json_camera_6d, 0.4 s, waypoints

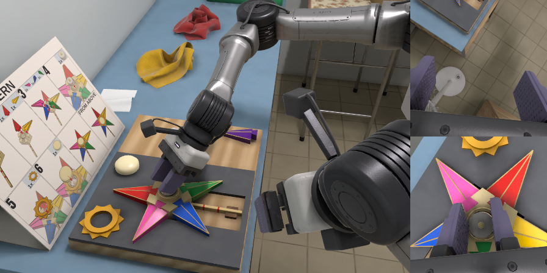R -84 93 847, -55 80 23, -51 -54 66, 29. L 118 82 474, -12 28 95, 98 -14 17, 94. Base. Camera 713, 0 -77 -63
{"right": {"position": [-0.084, 0.093, 0.847], "rotation": [-0.662, -0.243, -0.709, -0.514, -0.542, 0.665], "gripper": 0.029}, "left": {"position": [0.118, 0.082, 0.474], "rotation": [-0.181, -0.949, 0.257, 0.976, -0.140, 0.169], "gripper": 0.094}, "base": [0.000, 0.000, 0.000]}

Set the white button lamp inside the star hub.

{"right": {"position": [-0.083, 0.099, 0.852], "rotation": [-0.662, -0.242, -0.709, -0.514, -0.542, 0.665], "gripper": 0.000}, "left": {"position": [0.118, 0.082, 0.474], "rotation": [-0.181, -0.949, 0.257, 0.976, -0.140, 0.169], "gripper": 0.094}, "base": [0.000, 0.000, 0.000]}
